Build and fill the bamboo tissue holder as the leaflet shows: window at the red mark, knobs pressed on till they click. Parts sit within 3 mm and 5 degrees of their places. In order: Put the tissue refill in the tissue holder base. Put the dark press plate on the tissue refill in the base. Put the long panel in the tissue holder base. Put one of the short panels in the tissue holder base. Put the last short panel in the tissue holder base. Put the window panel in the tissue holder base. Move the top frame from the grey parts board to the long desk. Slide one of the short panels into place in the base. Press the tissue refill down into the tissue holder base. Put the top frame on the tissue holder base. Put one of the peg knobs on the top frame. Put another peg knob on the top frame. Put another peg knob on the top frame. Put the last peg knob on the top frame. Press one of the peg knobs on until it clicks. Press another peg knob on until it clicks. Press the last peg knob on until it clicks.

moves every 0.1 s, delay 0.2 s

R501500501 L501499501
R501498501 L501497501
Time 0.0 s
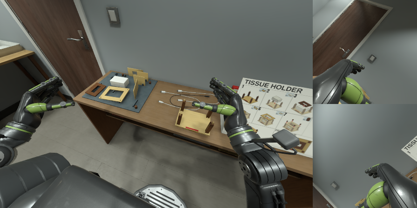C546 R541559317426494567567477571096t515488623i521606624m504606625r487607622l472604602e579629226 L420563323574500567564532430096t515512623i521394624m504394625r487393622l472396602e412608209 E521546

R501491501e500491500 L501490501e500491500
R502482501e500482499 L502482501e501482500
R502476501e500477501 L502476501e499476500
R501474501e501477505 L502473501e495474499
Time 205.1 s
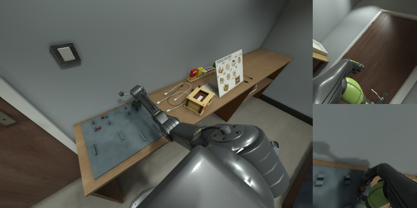C546 R468652401499600501496499600026t515526624i524567626m507567625r490540566l479539559e519613317 L378563203476500597592532522096t515512623i521394624m504394625r487393622l472396602e475608141 E460545

Rt500504500i500494500m500495500
Rt500504500i500494500m500495500
Rt500504500i500493499m500495500
Rt500501500i499497499m499499500
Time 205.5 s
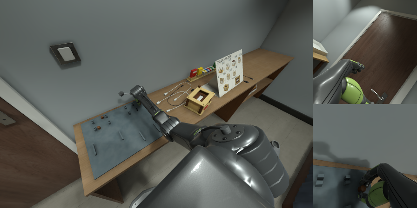C546 R468652401499600501496499600013t515532624i524560626m507561625r490540566l479539559e519613317 L378563203476500597592532522096t515512623i521394624m504394625r487393622l472396602e475608141 E460545

Rt501507498i499496499m499498499r500500499
Rt502514495i498494497m499495497r500500497l501501498
Rt502519493i498491496m500493496
Rt502517494i498490496r500500497l501500497
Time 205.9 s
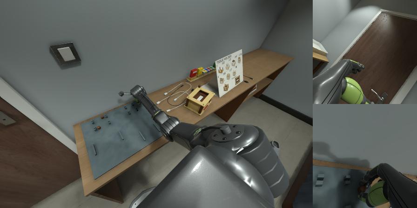C546 R468652401499600501496499600011t515532625i524558626m506559625r490540565l479539559e519613317 L378563203476500597592532522096t515512623i521394624m504394625r487393622l472396602e475608141 E460545

Ri498489497m500493497r500500497l500500498
R500498500l500500498
R501493500r500500497l500500498
R501487500
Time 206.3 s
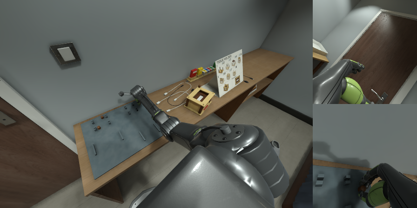C546 R468652401499600501496499600009t515534624i524557626m506558625r490540561l479539556e519613317 L378563203476500597592532522096t515512623i521394624m504394625r487393622l472396602e475608141 E460545

R501482500r500501497l500501498e503496505
R500480500
R500486500r500501498l500501498
hold
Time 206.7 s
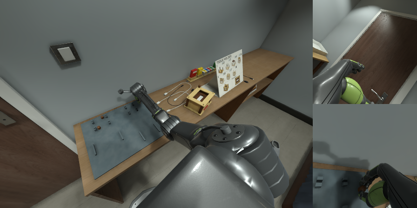C546 R469647401499600501496498600009t515534624i524557626m506558625r490540559l479540554e519613318 L378564203476500597592532522096t515512623i521394624m504394625r487393622l472396602e475608141 E460545

hold
Rr499501499l500501499
R502498500
R508492500502500500500
R517486500504500501500r500502499
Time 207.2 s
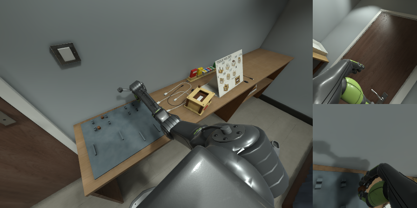C546 R469645401499600501496499600009t515534624i524557626m506558625r490541557l478541552e519612319 L378564203476500597592532522096t515512623i521394624m504394625r487393622l472396602e475608142 E460545

R532483501507500502500
R545483500511499502500
R552483500513499503500
R552484500512500503500
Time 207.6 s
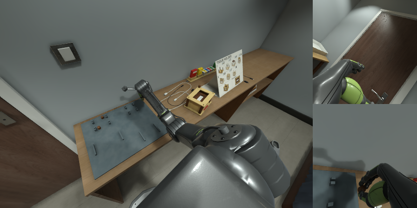C546 R479639402497599510496490599009t515534624i524557626m506558625r490543556l478542551e526615317 L378564203476500597592532522096t515512623i521394624m504394625r487393622l472396602e475608141 E460545

R552485501511500502500
R552486502510500501500
R552488502508500500500
R552489502506500499500
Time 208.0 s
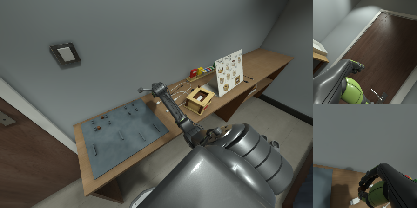C546 R501632402494596528496472596009t515534624i524557626m506558625r490543556l478542551e546621311 L378564203476500597592532522096t515512623i521394624m504394625r487393622l472396602e475609142 E460545

R552490503504501499500
R552491503503501498500
R552492503502501497500
R552493503501501496500
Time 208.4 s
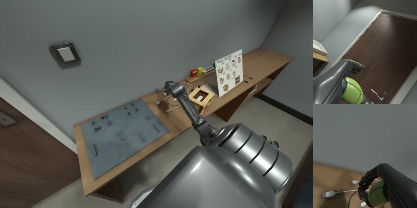C546 R523627403495593536496464593009t515534624i524557626m506558625r490543556l478542551e564621305 L378563203476500597592532522096t515512623i521394624m504394625r487393622l472396602e475609142 E460545

R552493503500501496500
R552493503499501496500
R551494503497500496500i497489496e530482494
R550495504496500497500e528480496
